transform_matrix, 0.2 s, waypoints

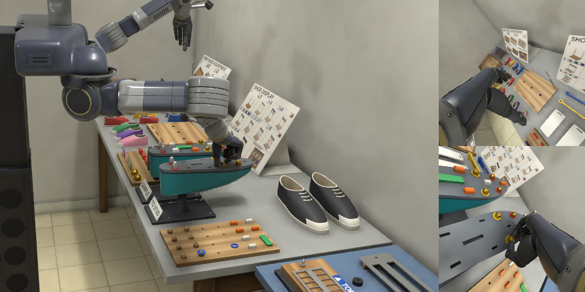R 499 -47 155, 4 3 -100, 80 59 5, 5, tips 17 33 106, 18 60 108, 6 45 63, -10 43 56, -22 42 51. L 540 559 429, -1 0 -100, -34 -94 0, 96, tips 15 12 123, 21 -106 124, 4 -106 125, -13 -107 122, -28 -104 102. Base. Camera -42 -1451 753, 33 88 -33, 94 -33 6
right matrix: -0.593 0.804 0.041 0.499 0.805 0.592 0.026 -0.047 -0.003 0.048 -0.999 0.155; gripper: 0.005; thumb: 0.017 0.033 0.106; index: 0.018 0.060 0.108; middle: 0.006 0.045 0.063; ring: -0.010 0.043 0.056; little: -0.022 0.042 0.051
left matrix: 0.939 -0.345 -0.006 0.540 -0.345 -0.939 -0.003 0.559 -0.005 0.005 -1.000 0.429; gripper: 0.096; thumb: 0.015 0.012 0.123; index: 0.021 -0.106 0.124; middle: 0.004 -0.106 0.125; ring: -0.013 -0.107 0.122; little: -0.028 -0.104 0.102
base: 0.000 0.000 0.000

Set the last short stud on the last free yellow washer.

right matrix: -0.273 0.961 0.046 0.499 0.962 0.273 0.010 -0.048 -0.004 0.047 -0.999 0.155; gripper: 0.000; thumb: 0.018 0.041 0.102; index: 0.020 0.051 0.103; middle: 0.006 0.044 0.063; ring: -0.010 0.043 0.055; little: -0.021 0.041 0.052
left matrix: 0.938 -0.346 -0.005 0.540 -0.346 -0.938 -0.004 0.559 -0.003 0.005 -1.000 0.429
